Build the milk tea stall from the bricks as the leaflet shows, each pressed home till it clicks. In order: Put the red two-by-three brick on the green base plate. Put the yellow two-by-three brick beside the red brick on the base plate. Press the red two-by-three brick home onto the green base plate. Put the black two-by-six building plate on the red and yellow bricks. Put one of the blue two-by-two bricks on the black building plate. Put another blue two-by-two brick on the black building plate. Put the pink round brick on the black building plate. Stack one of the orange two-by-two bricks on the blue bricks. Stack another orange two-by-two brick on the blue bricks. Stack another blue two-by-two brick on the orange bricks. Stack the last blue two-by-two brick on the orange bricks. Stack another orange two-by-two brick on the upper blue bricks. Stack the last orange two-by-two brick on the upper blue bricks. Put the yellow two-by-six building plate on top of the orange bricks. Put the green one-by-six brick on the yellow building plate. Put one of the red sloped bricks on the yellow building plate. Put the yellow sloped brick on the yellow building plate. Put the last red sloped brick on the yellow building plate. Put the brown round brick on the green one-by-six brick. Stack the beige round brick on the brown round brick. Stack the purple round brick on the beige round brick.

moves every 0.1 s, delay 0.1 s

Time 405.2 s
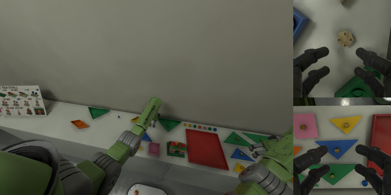C544 R666656293500600501402500518043t519470647i518529646m482529646r482471646e599607255 L515684365500600499529501596042t519529646i518471647m482471647r482529647e480621296

L493501508501499500500
L496501503
hold
hold
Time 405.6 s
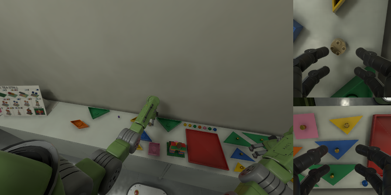C544 R666656293500600501402500518043t519470647i518529646m482529646r482471646e599607256 L513685369500600499527501596042t519529646i518471647m482471647r482529647e479620299

hold
L501505494
L502512490501500499500
L501515492
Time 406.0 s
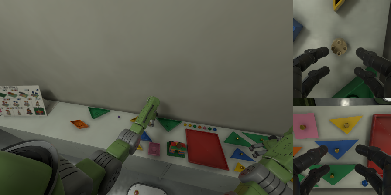C544 R666656293500600501402500518043t519470647i518529646m482529646r482471646e599607256 L513687367500600500527500596042t519529646i518471647m482471647r482529647e479620298

L499514497
L499511499
L499509499
L499506499
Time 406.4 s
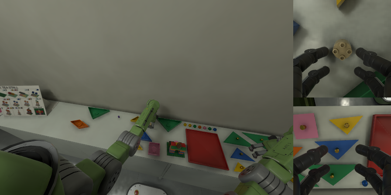C544 R666656293500600501402500518043t519470647i518529646m482529646r482471646e599607256 L513693366500600500527500596042t519529646i518471647m482471647r482529647e479622297

L499503499
hold
L499500499
hold
hold
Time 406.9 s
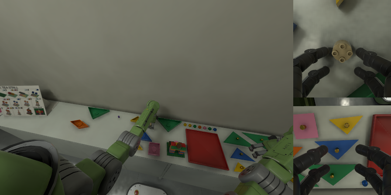C544 R666656293500600501402500518043t519470647i518529646m482529646r482471646e599607256 L513694366500600500527500596042t519529646i518471647m482471647r482529647e479623297

Lt500498500i500503500m500503500r500497500
Lt500492500i500509500m500509500r500491500
Lt500488500i500512500m500512500r500487500
Lt500488500i500511500m500512500r500488500
Lt500494497i500511496m500511496r500489496
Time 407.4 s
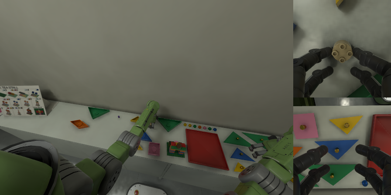C544 R666656293500600501402500518043t519470647i518529646m482529646r482471646e599607256 L513694366500600500527499596029t519522647i518478647m482479647r482520647e479623297

Lt500484492i500526488m500522489r500478489
Lt500476487i500538479m500530482r500470482
Lt500474488
Lt500474488i500536480m500519489r500481489
